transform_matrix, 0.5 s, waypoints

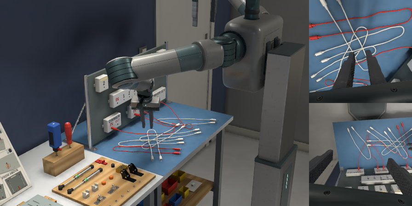R 342 -105 1467, 1 0 -100, 18 98 0, 128. L 436 251 1023, 16 -30 -94, 89 45 0, 26. Base. Camera -655 1761 1909, 53 -76 -38, -82 -57 -1
right matrix: -0.984 0.178 0.013 0.342 0.178 0.984 0.000 -0.105 -0.013 0.002 -1.000 1.467; gripper: 0.128
left matrix: -0.421 0.893 0.156 0.436 0.840 0.449 -0.303 0.251 -0.341 0.004 -0.940 1.023; gripper: 0.026
base: 0.000 0.000 0.000

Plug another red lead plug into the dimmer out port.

right matrix: -0.984 0.178 0.013 0.342 0.178 0.984 0.001 -0.105 -0.013 0.004 -1.000 1.467
left matrix: 0.213 0.974 -0.073 0.381 0.915 -0.225 -0.334 0.230 -0.342 0.004 -0.940 1.020
